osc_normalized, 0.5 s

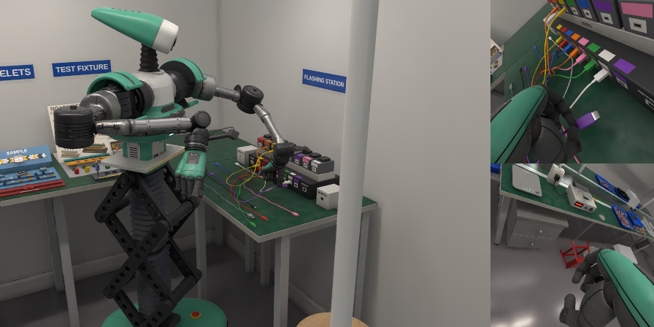R 377 -359 251, 0 0 -100, 26 -97 0, 8, tips 18 30 107, 18 64 108, 6 44 74, -10 40 66, -21 39 60. L 391 295 53, 4 4 -100, 69 -72 0, 0, tips 17 -38 106, 19 -52 109, 7 -45 64, -10 -43 56, -22 -42 52. Base. Camera 935 -1410 763, -35 88 -32, 93 37 0

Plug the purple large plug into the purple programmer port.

[0.000, 0.000, 0.000, 0.000, 0.000, 0.000, 0.83, 0.000, 0.000, 0.000, 0.000, 0.000, 0.000, 0.000, 0.000, 0.000, 0.000, 0.000, 0.000, 0.000, 0.000, 0.000, 0.071, 0.241, -0.124, 0.004, -0.005, 0.188, 1.00, 0.006, -0.007, 0.000, 0.007, 0.006, -0.006, 0.000, 0.000, 0.000, 0.000, 0.000, 0.000, 0.000, 0.000, 0.000, 0.000, 0.000, 0.000]
